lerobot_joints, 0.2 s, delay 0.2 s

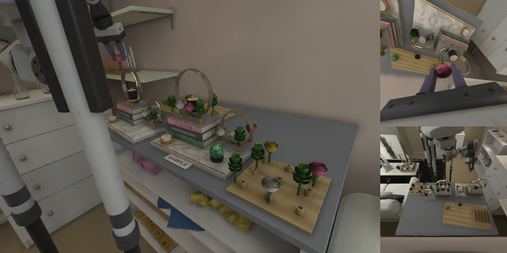R joints -86 99 52 136 77 96 123, 584 86 331, 41 3 -91, -6 100 0, 35. Torso joints 665. Base. Camera -133 -405 351, 88 26 -39, 25 -96 -7
{"j1.pos": -86.2, "j2.pos": 98.8, "j3.pos": 52.2, "j4.pos": 135.5, "j5.pos": 76.8, "j6.pos": 95.8, "j7.pos": 123.0, "grip.pos": 32, "t1.pos": 664.9, "forward.pos": 0.0, "left.pos": 0.0, "turn_left.pos": 0.0}

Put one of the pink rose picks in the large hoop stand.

{"j1.pos": -87.7, "j2.pos": 89.7, "j3.pos": 64.8, "j4.pos": 130.1, "j5.pos": 90.6, "j6.pos": 90.5, "j7.pos": 139.6, "grip.pos": 30, "t1.pos": 664.4, "forward.pos": 0.1, "left.pos": 0.1, "turn_left.pos": 0.0}
